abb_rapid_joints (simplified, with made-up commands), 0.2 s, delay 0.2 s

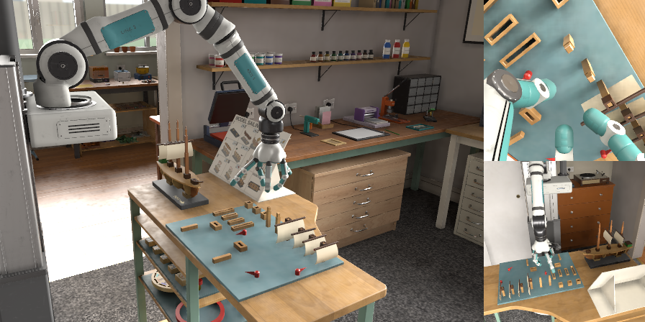R joints 4 59 85 1 36 80, 649 -42 178, -1 1 -100, 8 -100 -1, 36, tips 0 -26 147, 113 -37 129, 16 21 146, -16 21 146, -112 -37 129. Torso joints 938. Base. Camera -27 -1207 703, 42 85 -31, 90 -44 2
MoveAbsJ [4.4,58.8,85.3,0.7,36.4,80.3], v10, fine, tool0;
g_MoveTo 36.3;
Set_thumb [0.0,-25.9,146.7];
Set_index [112.7,-36.5,129.2];
Set_middle [15.8,21.0,146.2];
Set_ring [-15.6,21.2,146.4];
Set_little [-112.4,-36.7,129.1];
Set_torso [938.4];
Set_base [0.0,0.0,0.0];

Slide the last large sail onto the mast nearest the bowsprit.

MoveAbsJ [11.5,70.8,70.5,0.2,38.8,73.6], v300, fine, tool0;
g_MoveTo 36.5;
Set_index [112.8,-36.7,129.6];
Set_middle [16.1,20.8,146.2];
Set_ring [-15.7,21.3,146.4];
Set_little [-112.1,-36.7,129.4];
